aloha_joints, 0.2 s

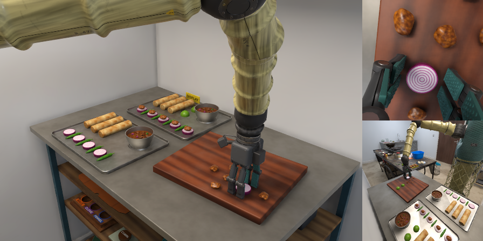R joints 116 59 20 92 -73 -43 -60, 668 -588 43, 0 0 -100, 98 -20 -1, 61. Torso joints 800. Base. Camera -115 -866 639, 76 48 -43, 53 -85 0
[2.021, 1.025, 0.347, 1.613, -1.276, -0.756, -1.054, 0.54, 0.800, 0.000, 0.000, 0.000]

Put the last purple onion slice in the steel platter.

[2.022, 1.022, 0.344, 1.614, -1.280, -0.754, -1.049, 0.54, 0.800, 0.000, 0.000, 0.000]
